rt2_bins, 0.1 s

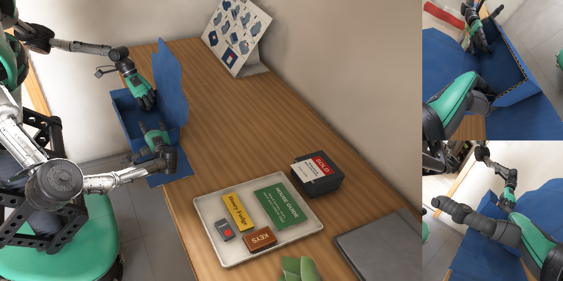R 416 -137 760, 4 48 -87, -1 88 48, 87, tips 123 11 37, 27 145 95, -3 82 127, -12 70 120, -39 123 85. L 446 75 779, 20 4 -98, -21 98 0, 6, tips 12 -33 124, 16 -54 126, 4 -55 124, -13 -51 122, -27 -55 109. Base. Camera 253 -933 1573, 32 65 -69, 91 -40 5

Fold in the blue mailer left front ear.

0 128 128 128 128 128 128 65 128 128 128 128 128 128 128 128 128 128 128 128 127 127 128 128 129 138 128 128 128 155 129 131 127 129 121 128 128 123 128 128 126 127 128 127 129 128 128 128
